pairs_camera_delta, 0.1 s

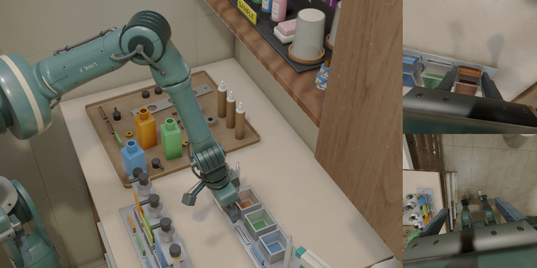R -329 218 823, 2 74 68, -78 44 -46, 110. L 67 182 1312, 25 64 73, -42 -61 67, 55. Base. Camera 1063, -2 -74 -67

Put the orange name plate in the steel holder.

R: position x=+0 y=+0 z=+0 | L: position x=+0 y=+0 z=+1 rotation rx=+0.1 ry=+0.1 rz=+0.1 grip=+11
